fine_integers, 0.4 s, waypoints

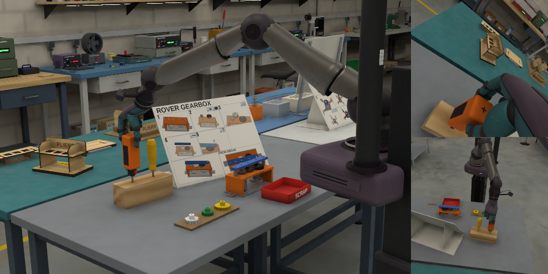R 710 346 1084, 0 0 -100, 99 14 0, 39, tips 15 17 125, 24 70 127, 6 71 126, -10 40 67, -21 39 60. Base. Camera -861 1145 1523, 80 -55 -24, -57 -82 -2
70980,34648,108439,20531,23756,-26,3852,1500,1674,12498,2414,6976,12669,639,7076,12634,-979,4008,6650,-2080,3897,5976,0,0,0

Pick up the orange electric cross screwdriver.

70994,34727,109276,20535,23760,-43,2111,1955,6183,10795,2192,5178,11940,550,5135,11705,-976,4009,6235,-2080,3897,5675,-1,0,0
